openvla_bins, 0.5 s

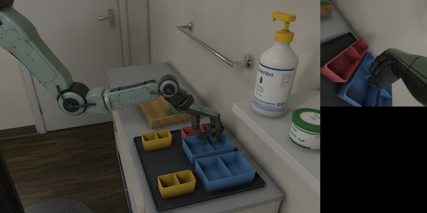R 183 125 1033, 17 97 16, 96 -20 20, 19, tips 19 37 149, 31 75 150, 8 75 150, -13 49 79. Base. Camera 686, -1 -87 -49

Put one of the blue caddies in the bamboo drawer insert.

129 142 136 128 128 128 43 128 128 128 128 128 128 128 128 128 128 128 128 128 128 128
